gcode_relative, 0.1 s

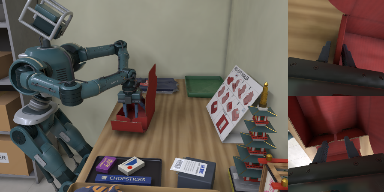R 505 -105 80, 4 1 -100, 100 2 4, 43. L 527 141 29, 59 8 -80, 0 -99 -10, 28. Base. Camera 808 -1247 617, -19 92 -35, 98 20 -1

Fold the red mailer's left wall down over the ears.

T1 G91 G1 X0.0 Y0.0 Z0.0 A0.0 B0.0 C0.0 S43.4
T2 G91 G1 X-0.4 Y-0.5 Z-3.1
